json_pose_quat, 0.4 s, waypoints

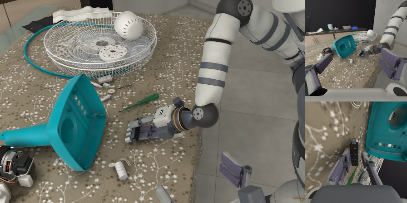R 515 -18 36, 81 -17 -56, 58 8 81, 30. L 339 262 241, 65 -75 -14, -76 -65 -4, 120. Camera 340 570 658, 17 -75 -64, -98 -22 0
{"right": {"position": [0.515, -0.018, 0.036], "rotation": [0.391, 0.627, 0.623, 0.257], "gripper": 0.030}, "left": {"position": [0.339, 0.262, 0.241], "rotation": [0.258, 0.681, -0.329, 0.602], "gripper": 0.120}}

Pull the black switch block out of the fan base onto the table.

{"right": {"position": [0.511, -0.019, 0.036], "rotation": [0.390, 0.630, 0.621, 0.256]}}
